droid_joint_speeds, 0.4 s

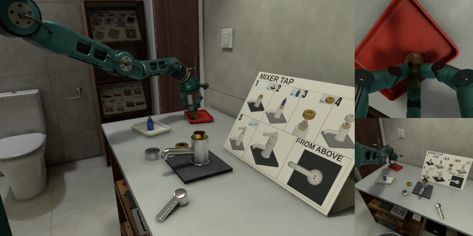R joints -3 57 32 -21 -43 -147, 753 2 879, 17 0 -98, -93 34 -16, 15, tips 0 -15 152, 15 8 151, -14 8 151. Torso joints 654. Camera -126 -830 1229, 65 70 -31, 72 -69 -4

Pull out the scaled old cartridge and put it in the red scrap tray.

[0.00, 0.00, -0.01, 0.00, 0.00, 0.00, 0.86, 0.000, -0.030, 0.011, 0.032, 0.020, 0.015, -0.032, 0.018, 0.015, 0.000]
